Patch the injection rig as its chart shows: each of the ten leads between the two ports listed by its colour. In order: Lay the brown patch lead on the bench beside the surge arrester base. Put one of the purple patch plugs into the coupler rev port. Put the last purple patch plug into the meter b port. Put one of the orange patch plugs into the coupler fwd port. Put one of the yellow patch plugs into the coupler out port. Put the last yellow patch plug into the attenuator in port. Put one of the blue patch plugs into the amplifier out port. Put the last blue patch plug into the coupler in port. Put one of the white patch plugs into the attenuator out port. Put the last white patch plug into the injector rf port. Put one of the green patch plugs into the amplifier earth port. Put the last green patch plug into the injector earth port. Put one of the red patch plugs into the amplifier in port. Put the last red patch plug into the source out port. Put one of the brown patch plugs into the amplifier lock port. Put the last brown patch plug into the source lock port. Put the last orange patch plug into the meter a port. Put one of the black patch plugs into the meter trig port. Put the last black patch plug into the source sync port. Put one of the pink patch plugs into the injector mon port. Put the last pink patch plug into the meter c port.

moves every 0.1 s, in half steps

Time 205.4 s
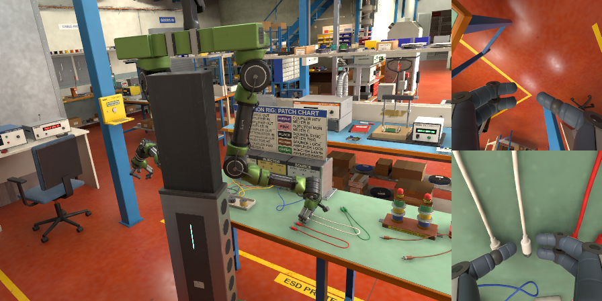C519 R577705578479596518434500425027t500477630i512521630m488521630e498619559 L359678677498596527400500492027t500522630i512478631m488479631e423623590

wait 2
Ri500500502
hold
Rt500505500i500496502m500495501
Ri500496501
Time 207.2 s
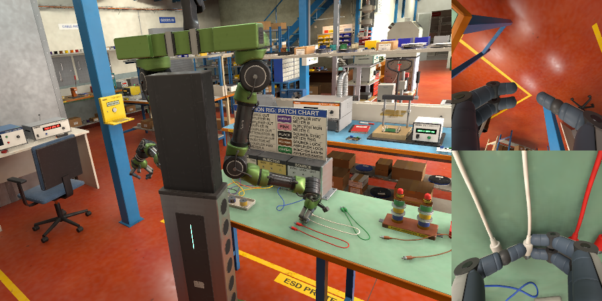C519 R577705578479596518434500425004t500491625i512513629m488512631e498619559 L359678677498596527400500492027t500522630i512478631m488479631e423623590

hold
hold
hold
hold
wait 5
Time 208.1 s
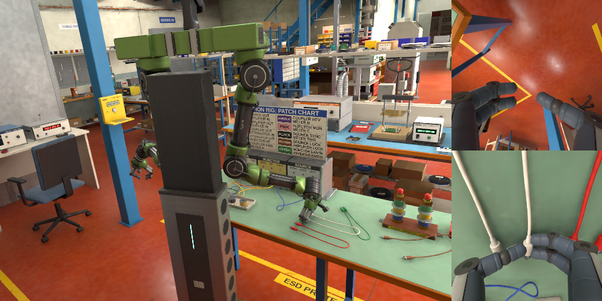C519 R577705578479596518434500425004t500491625i512513629m488512631e498619559 L359678677498596527400500492027t500522630i512478631m488479631e423623590

hold
hold
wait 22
R500490500
R500474500
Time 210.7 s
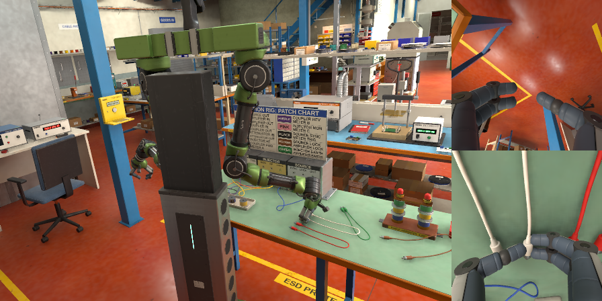C519 R577705578479596518434500425004t500491625i512513629m488512631e498619559 L359678677498596527400500492027t500522630i512478631m488479631e423623590

R501446502500496500500t500516488i500485491m500482488
R500420504499490498500t500514492i500488493m500484491
R499392515498472494500t500512493i500489494m500486492
R496374529497454493500
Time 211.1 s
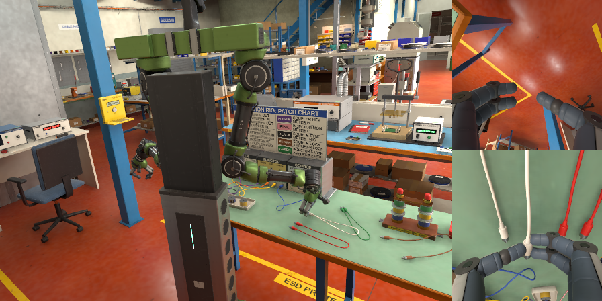C519 R577694579479596517438500422004t500491626i512513630m488512631e495618559 L360678677498596527400500492027t500522630i512478631m488479631e423623590

R495366543496436489500t500515490i500487492m500484490
R492366552497424486500t500517488i500485491m500482489
R489376557496416482500t500518486i500483489m500480487
R484386561495412481500
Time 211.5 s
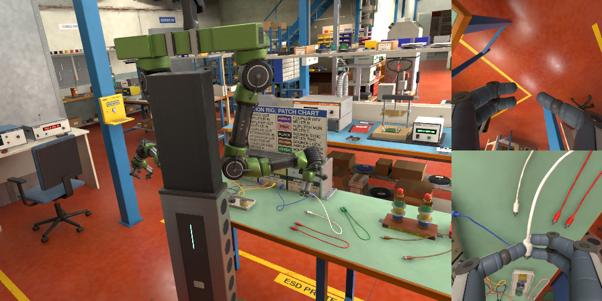C519 R576673586483598506472501404004t500491626i512513630m488512631e496619554 L359678677498596527400500492027t500522630i512478631m488479631e423623590

R476396562496412478500
R472406562495414476500
R465414560497414474500
R460424560498414473500
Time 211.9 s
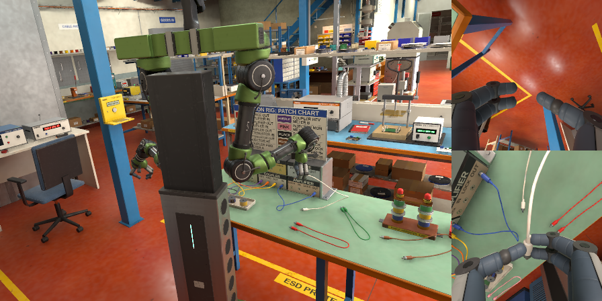C519 R572657596496600497521498402004t500491626i512512630m488512631e501620548 L360678677498596527400500492027t500522630i512478631m488479631e423623590

R456434559500416470500
R451444557500416470500
R448458556501416470500
R446470554501416470500
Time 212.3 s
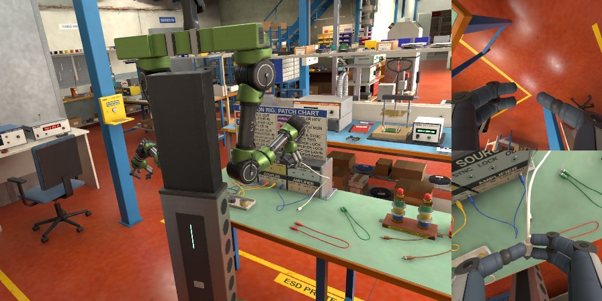C519 R565647606515599498563489423004t500491626i512512630m488512631e505620543 L360678677498596527400500492027t500522630i512478631m488479631e423623590

R445484553501416470500
R442494551501418468500
R442500551501416468500
R442506551501416470500
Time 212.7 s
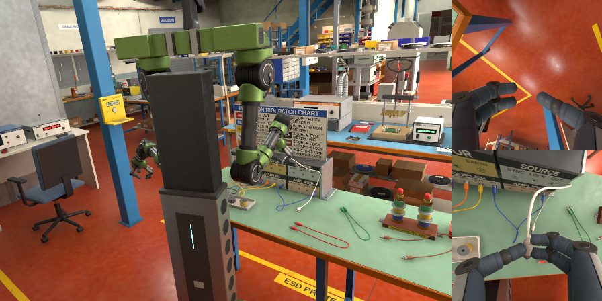C519 R556645615531595510588475459004t500491626i512512630m488512631e509619537 L359678677498596527400500492027t500522630i512478631m488479631e423623590

R444512551501416470500
R443520549500416472500
R445526548500416472500
R445532548498416473500
